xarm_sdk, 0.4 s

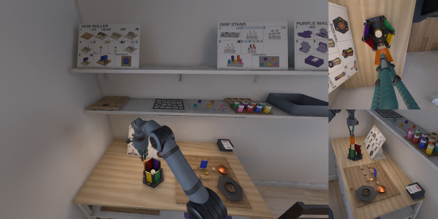R 565 355 230, 0 0 -100, -76 -65 0, 9. Base. Camera 31 173 918, 88 5 -47, 5 -100 0
arm.set_servo_cartesian([565.2, 354.6, 230.3, -179.9, -0.3, -49.4])
arm.set_gripper_position(59)
base.move(0.0, 0.0, 0.0)

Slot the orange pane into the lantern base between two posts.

arm.set_servo_cartesian([565.5, 354.7, 223.6, -179.7, -0.2, -49.5])
arm.set_gripper_position(0)
